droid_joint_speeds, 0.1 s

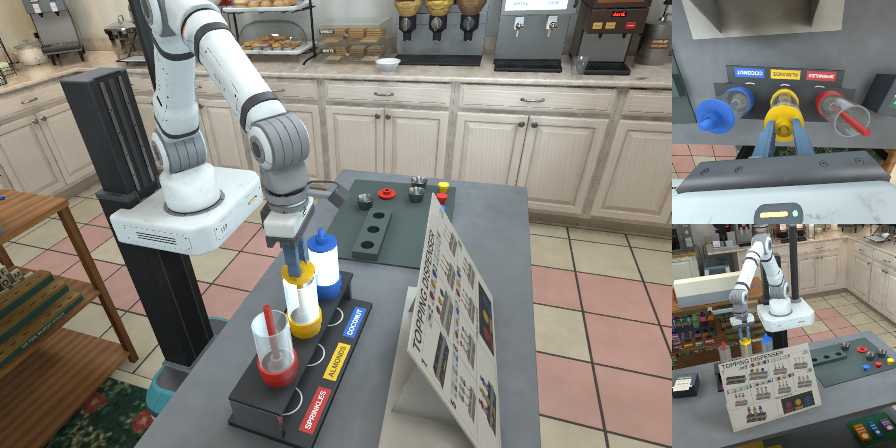R joints 34 28 94 0 58 -41, 521 -308 243, 0 1 -100, 11 -99 -1, 23. Torso joints 546. Base. Camera 799 -819 690, -31 78 -54, 94 33 -6

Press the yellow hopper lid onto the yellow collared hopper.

[0.00, 0.02, 0.03, 0.00, -0.05, 0.00, 0.90, 0.000, 0.000, 0.000, 0.00]
